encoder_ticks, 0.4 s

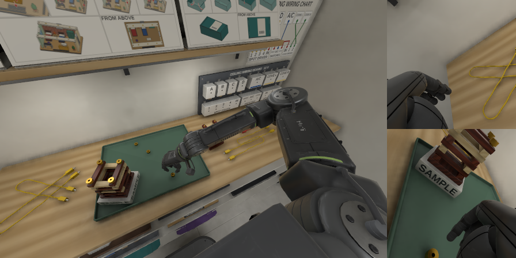R joints 93 47 -117 126 52 -37 38, 411 -66 53, 0 0 -100, 53 85 0, 16, tips 13 20 104, 13 59 106, 6 37 62, -9 33 56, -18 33 50. L joints 33 117 -46 113 90 -39 28, 401 520 203, 0 0 -100, -97 -26 0, 81, tips 13 10 103, 18 -89 104, 3 -90 105, -11 -90 102, -24 -88 86. Torso joints 704. Base. Head -25 44. Camera 127 -33 558, 65 -30 -69, -42 -91 0
3101,2585,719,3483,2645,1630,2482,16,13,20,104,13,59,106,6,37,62,-9,33,56,-18,33,50,2429,3382,1523,3336,3076,1610,2366,81,13,10,103,18,-89,104,3,-90,105,-11,-90,102,-24,-88,86,704,0,0,2048,1764,2548

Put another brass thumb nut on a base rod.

3071,2580,719,3466,2612,1640,2489,16,13,20,104,13,59,105,6,37,62,-9,34,55,-17,33,50,2428,3381,1524,3336,3077,1609,2366,81,13,10,103,18,-89,104,3,-90,105,-11,-90,102,-24,-88,86,704,0,0,2048,1765,2548
